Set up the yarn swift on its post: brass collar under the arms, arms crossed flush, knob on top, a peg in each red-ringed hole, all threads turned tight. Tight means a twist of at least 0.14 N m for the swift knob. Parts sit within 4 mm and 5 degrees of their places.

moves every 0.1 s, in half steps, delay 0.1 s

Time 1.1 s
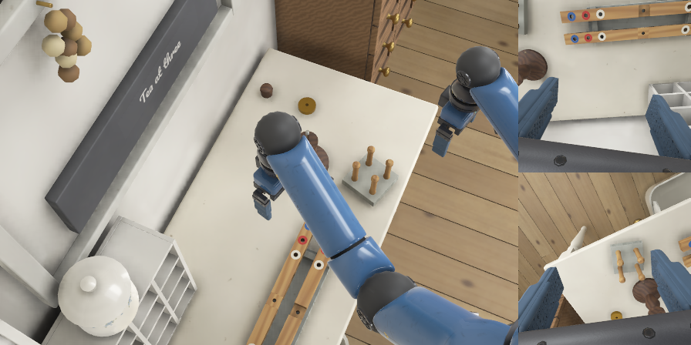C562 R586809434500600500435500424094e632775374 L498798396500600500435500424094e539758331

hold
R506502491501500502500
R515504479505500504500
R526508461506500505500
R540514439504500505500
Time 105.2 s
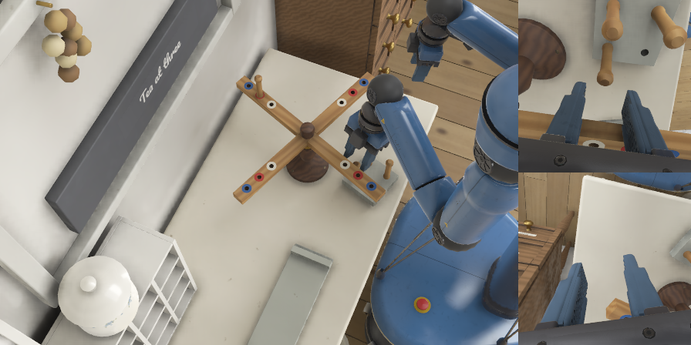C562 R579844498490599501495500400040e654811467 L540859446479596480569500428040e583814385

hold
hold
L500506500
L498516501
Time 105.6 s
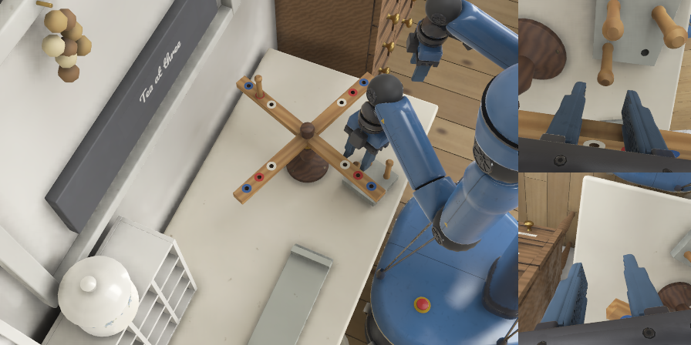C562 R579844498490600501495501400040e653811467 L540859446479596480569500428040e583814385

L499526503
L501532502
L500532500
L500530500
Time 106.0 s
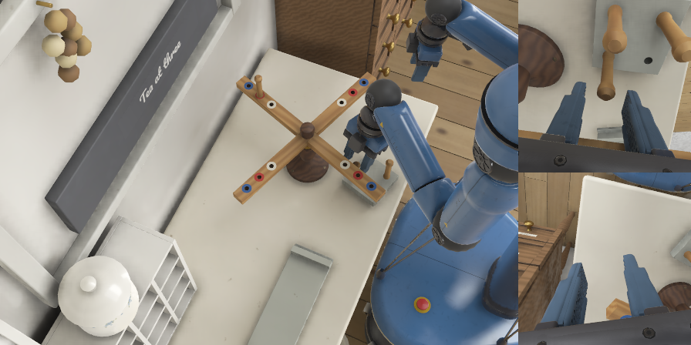C562 R578844498490600501495501400040e653811467 L540865446479596479569500428040e583814385

L500522500
L500512500
L502506499
hold
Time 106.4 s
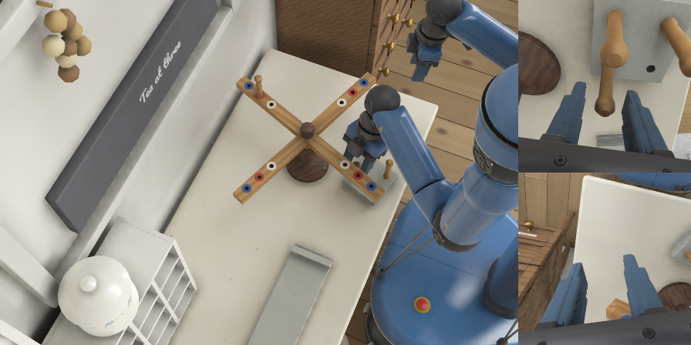C562 R579844498490600501495501400040e653811467 L540870446479596480569500428040e583814385

hold
L500498500500500500468
hold
hold
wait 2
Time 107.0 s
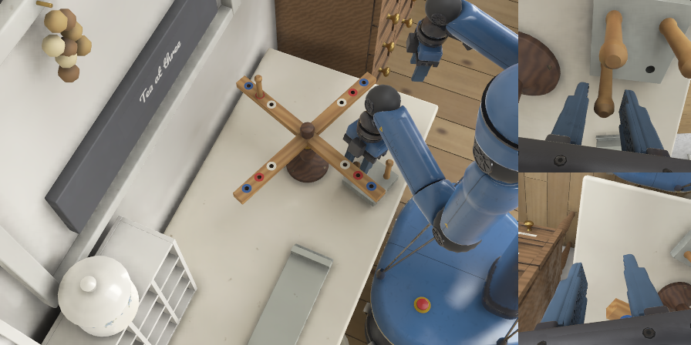C562 R579844498490600501495501400040e653811467 L540870446479596480569500428028e583814384

L500500500
hold
hold
L498476501503500501500
L498450501503500503500
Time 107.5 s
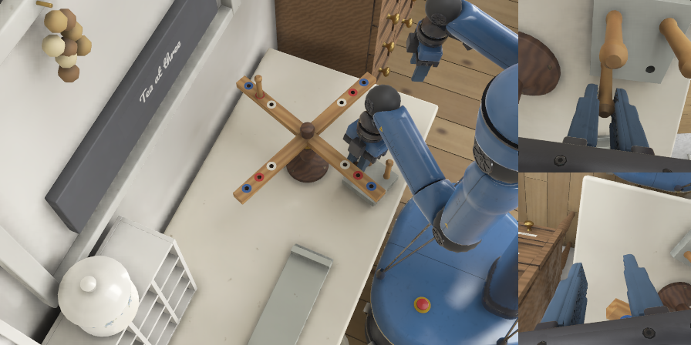C562 R579844498490600501495501400040e653811467 L540869446479596480569500428017e583814384

L497430503507502506500
L494414507512504508500
L487404511512510508500
L477402519511518511500
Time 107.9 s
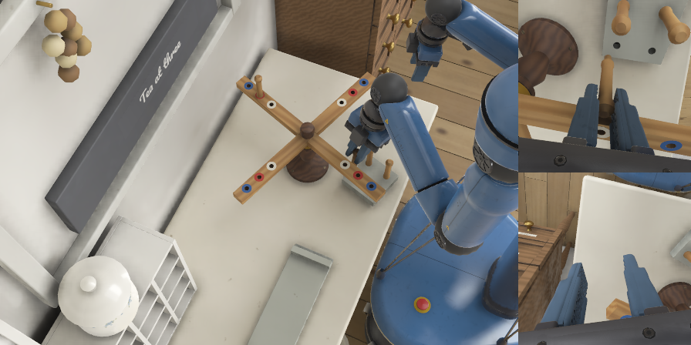C562 R579844498490600501495501400040e653811467 L538852447474596487567509426018e584815383

L461402534509532514500
L449404545506546515500
L435412544499556515500
L423422534494562513500
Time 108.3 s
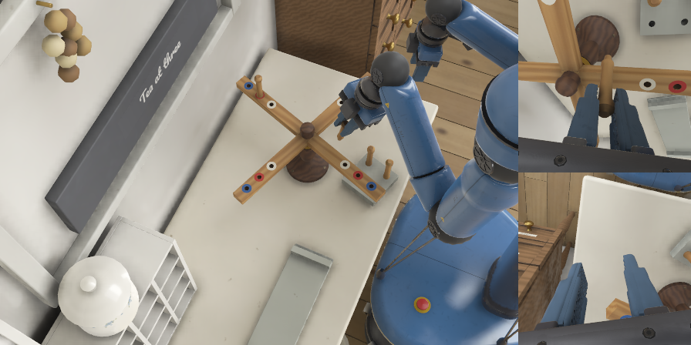C562 R579844498490600501495501400040e653811467 L529831455463593502542519411018e581814389

L410428511489562511500
L403432487487560511500
L399438465488556513500
L400448450488554513500
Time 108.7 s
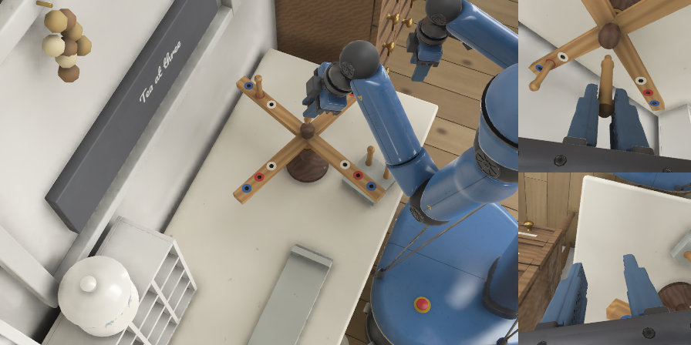C562 R579844499490600501495500400040e653811468 L509815456459590513497513401018e573812398

L407478446485550506500
L418510448481544496500
L442550460484530491500
L470576477488516490500
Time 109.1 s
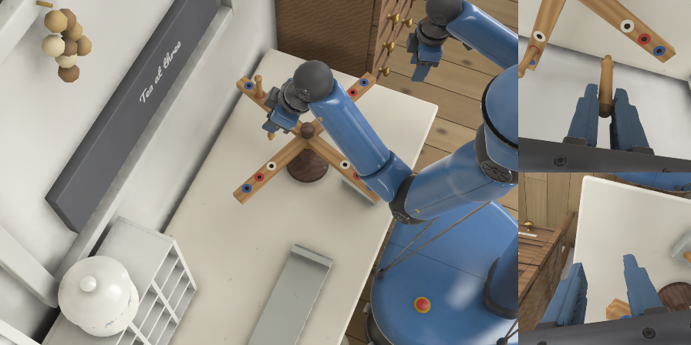C562 R579844498490600501495501400040e653811467 L490813444464592517462502407018e562810398

L489572489489508489500
L500554496491504488500
L504530499
hold
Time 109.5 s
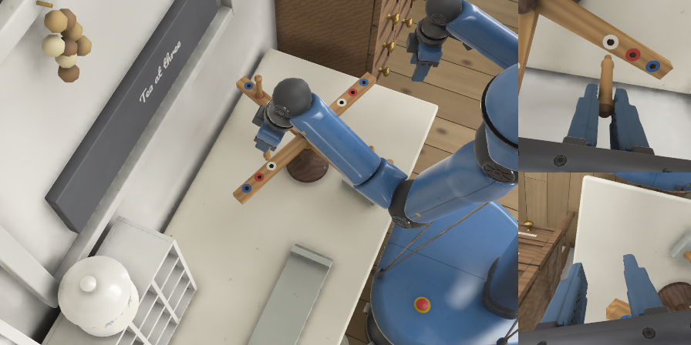C562 R579844498490600501495501400040e653811467 L487827442473595512457499410018e561810396

L502500499499498498500
hold
L500500500500500500500
hold
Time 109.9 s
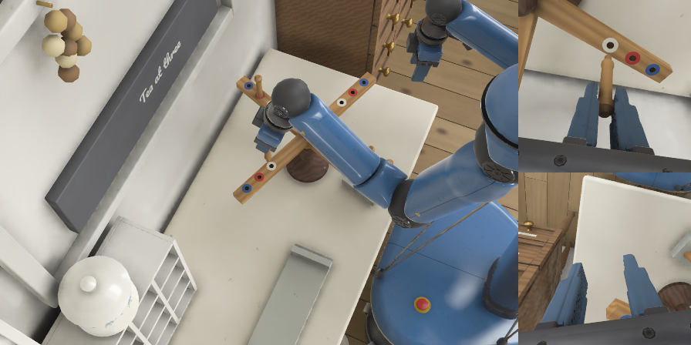C562 R578844498490600501495501400040e653811467 L488828442473596512458499409018e561810396

hold
L495500491
L489502483
L484506474
